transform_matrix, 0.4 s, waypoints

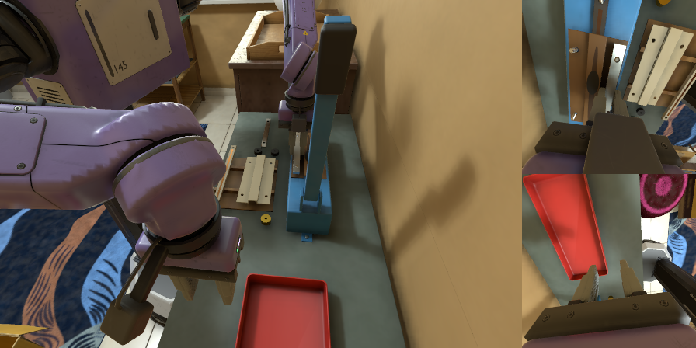R 487 -338 185, 0 0 -100, -96 -28 0, 40. L 467 96 97, 0 0 -100, -96 -29 0, 15. Base. Camera 624 -451 524, -32 67 -67, 91 40 -4
right matrix: 0.277 -0.961 -0.004 0.487 -0.961 -0.277 0.002 -0.338 -0.002 0.003 -1.000 0.185; gripper: 0.040
left matrix: 0.288 -0.958 -0.001 0.467 -0.958 -0.288 0.002 0.096 -0.002 0.001 -1.000 0.097; gripper: 0.015
base: 0.000 0.000 0.000

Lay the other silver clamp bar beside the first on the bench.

right matrix: 0.277 -0.961 -0.004 0.487 -0.961 -0.277 0.001 -0.338 -0.002 0.003 -1.000 0.185
left matrix: 0.289 -0.957 0.000 0.467 -0.957 -0.289 0.001 0.096 -0.001 0.000 -1.000 0.119; gripper: 0.009
base: 0.000 0.000 -0.001
